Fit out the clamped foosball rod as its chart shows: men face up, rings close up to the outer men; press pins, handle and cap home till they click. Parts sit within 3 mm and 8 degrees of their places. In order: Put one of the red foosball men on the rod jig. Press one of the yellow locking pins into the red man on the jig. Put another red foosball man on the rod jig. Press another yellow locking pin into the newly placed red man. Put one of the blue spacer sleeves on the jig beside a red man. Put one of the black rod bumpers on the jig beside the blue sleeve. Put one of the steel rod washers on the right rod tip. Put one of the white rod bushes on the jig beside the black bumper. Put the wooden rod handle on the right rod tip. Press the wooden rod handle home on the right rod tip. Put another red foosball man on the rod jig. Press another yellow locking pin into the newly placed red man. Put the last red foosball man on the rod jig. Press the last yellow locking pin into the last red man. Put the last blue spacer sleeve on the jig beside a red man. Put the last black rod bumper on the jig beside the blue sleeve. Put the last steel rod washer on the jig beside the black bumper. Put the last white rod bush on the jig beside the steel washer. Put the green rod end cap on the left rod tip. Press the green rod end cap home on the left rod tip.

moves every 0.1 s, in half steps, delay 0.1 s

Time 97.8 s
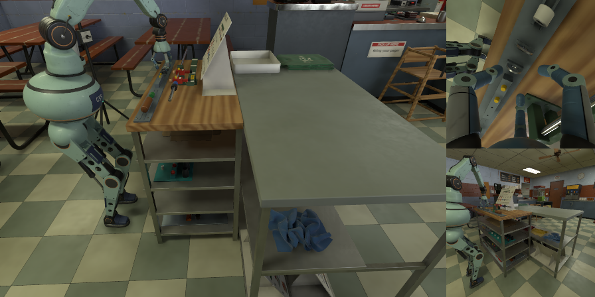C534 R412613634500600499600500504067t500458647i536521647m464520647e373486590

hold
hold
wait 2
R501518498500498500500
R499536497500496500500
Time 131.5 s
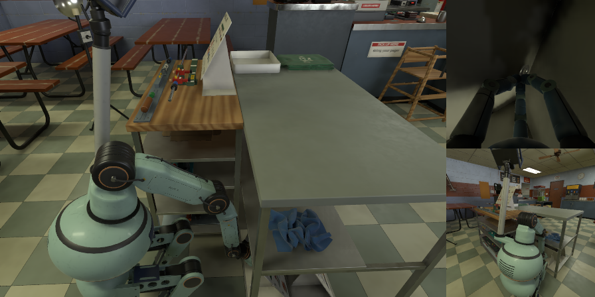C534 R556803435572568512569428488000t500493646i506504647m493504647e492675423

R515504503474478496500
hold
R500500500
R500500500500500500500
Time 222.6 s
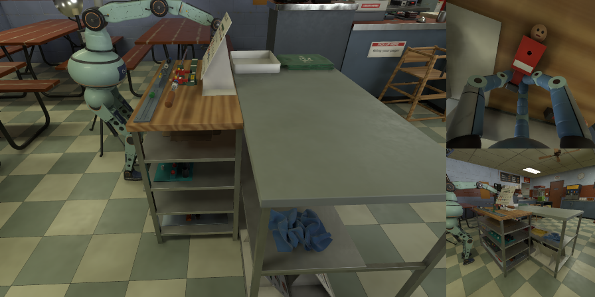C534 R487625679496600492517508598011t500477646i511505642m501505643e407536671

hold
R499476508
R495456519
R479458548498498499500
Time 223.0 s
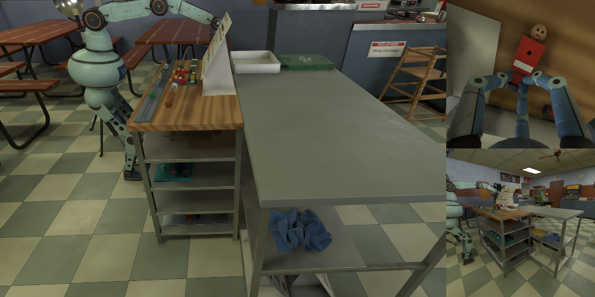C534 R487620681496600492517508598011t500477646i511506642m501505643e407533672

R463470574496496499500
R454476586496496499500
R453478589499496497500
R456480586499496497500
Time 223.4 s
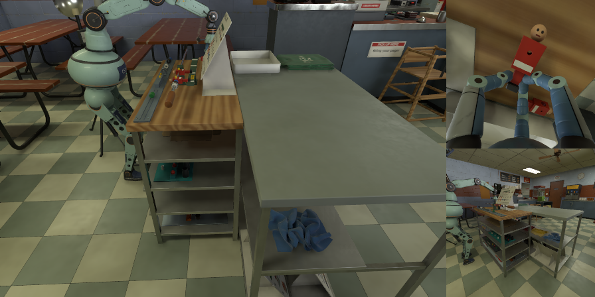C534 R478615698498600490514510599011t500477646i511506642m501505643e401520681

R456480588496496499500
R456480588496496499500
R454478587498496499500
R452478587498496499500
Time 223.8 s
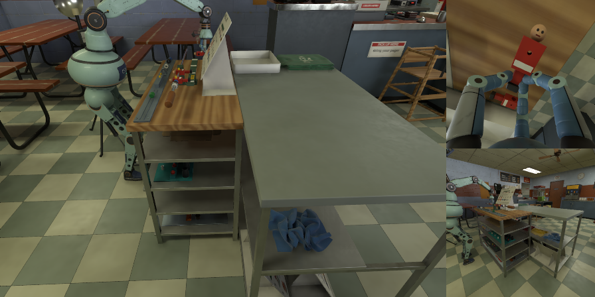C534 R468610718500599488511512599011t500477646i511506642m501505643e395513691

R448482581498496499500
R436486560498496499500
R427490538498496499500
R436494518498496499500
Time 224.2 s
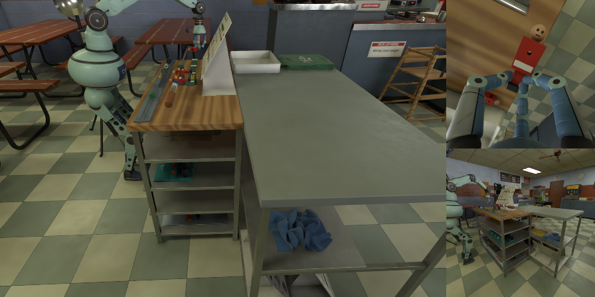C534 R455607731502599486508514599011t500477646i511506642m501505643e388505698

R454498505498498499500
R477500500
hold
hold
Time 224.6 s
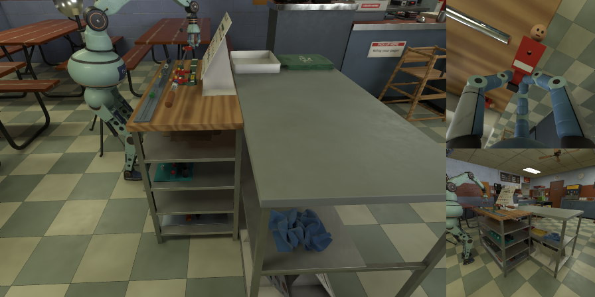C534 R448606732503599486507514599011t500477646i511506642m501505643e384500698

hold
R498500499
hold
R500500500
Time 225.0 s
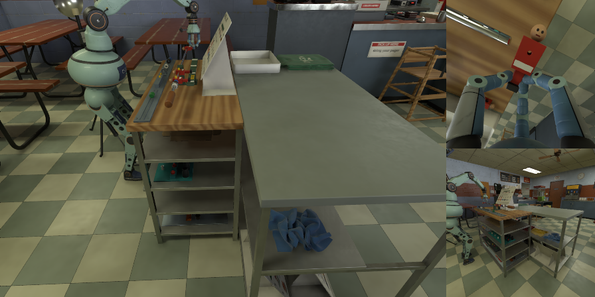C534 R448606732503599485507514599011t500477646i511506642m501505643e384501698

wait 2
R500500487
R500498477501502498500
R501498475
R501498479
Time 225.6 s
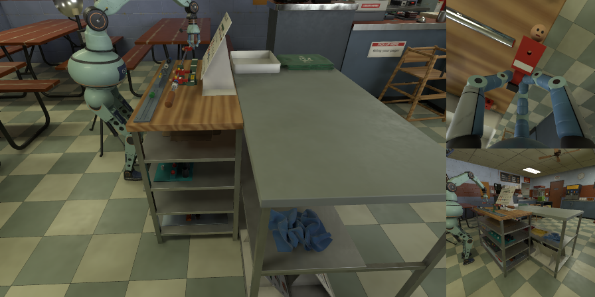C534 R448606730503599486508514599011t500477646i511506642m501505643e384499697

R502500484
R500500487
R501500492
hold
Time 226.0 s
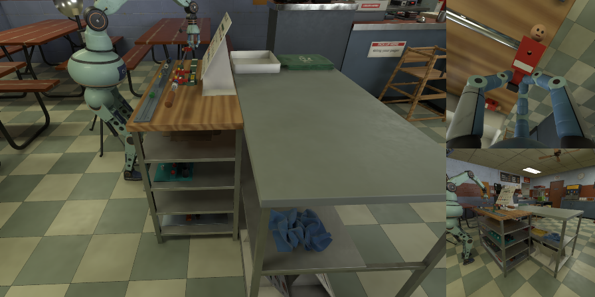C534 R448606725503599486508514599011t500477646i511506642m501505643e384497694

hold
hold
R501500473
R503500444
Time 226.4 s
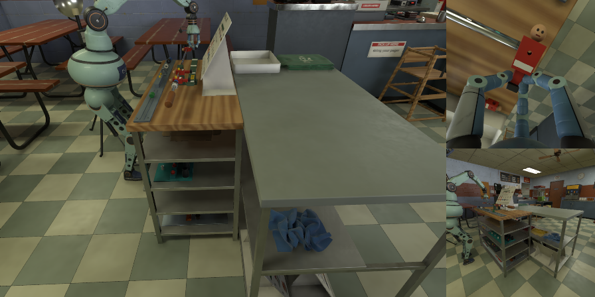C534 R449606723503599486508514599011t500477646i511506642m501505643e384497693

R504498418
R506500407
R505500402
R506500400
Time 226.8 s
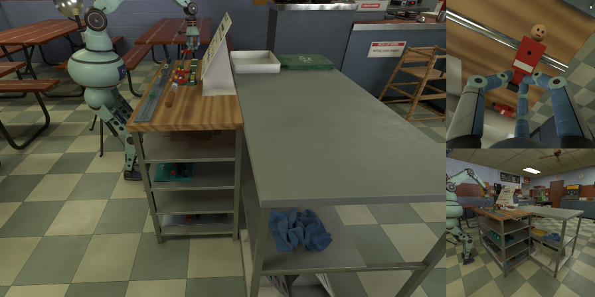C534 R449606704503599486508514599011t500477646i511506642m501505643e384491684

R506498400
R506498400
R506500400
R505500402
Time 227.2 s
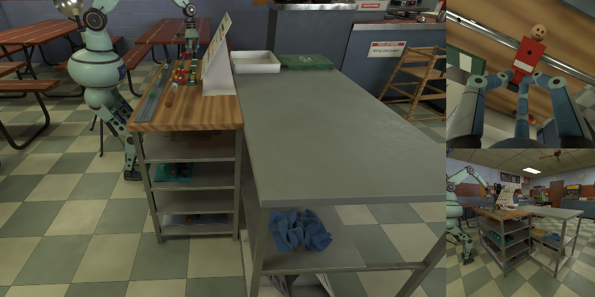C534 R450606682503599486508513599011t500477646i512506642m501505643e384488673

R506500400
R506500400
R505498402
R505498402
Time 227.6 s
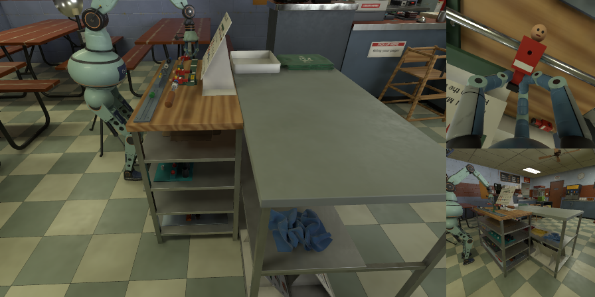C534 R451606660503599486508514599011t500477646i512506642m501505643e384486663

R505500402
R505500408499502497500
R503500427
R504500448
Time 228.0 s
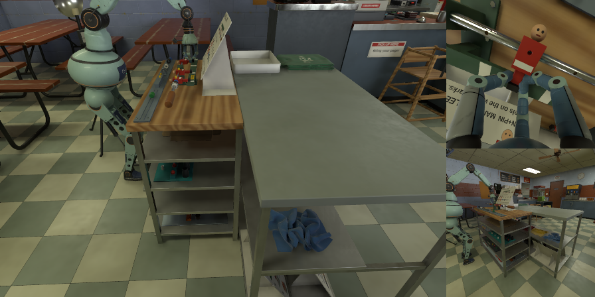C534 R452606640504599486509513599011t500477646i511506642m501505643e384486654

R503500474
hold
hold
hold
hold
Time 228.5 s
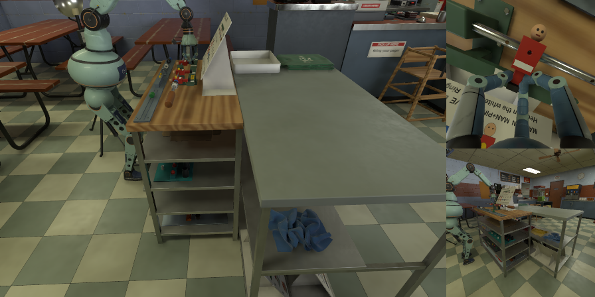C534 R452606636504599486509514599011t500477646i512506642m501505643e384487652

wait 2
R502502488501500504500
R502504475501500509500
R504506470500500511500
R504504472499500510500
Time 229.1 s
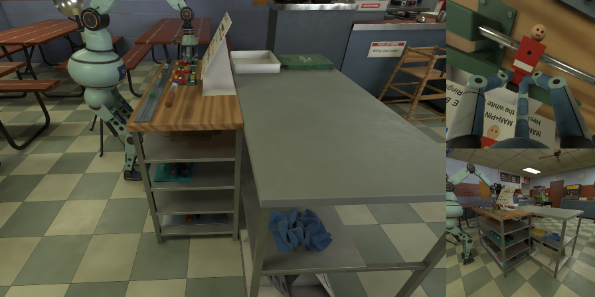C534 R452607633500599486509514599011t500477646i511506642m501505643e386489650

R503502480
R502502484499500502500
hold
hold
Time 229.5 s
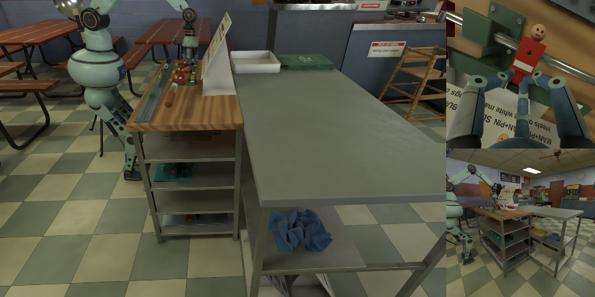C534 R453607628496599485508515599011t500477646i512506642m501505643e388491649

R502500501
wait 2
Rt500511496i492496496m509492493
R504500499t500501500i499500500m501500500
R506500500t500498500i502501500m498501500
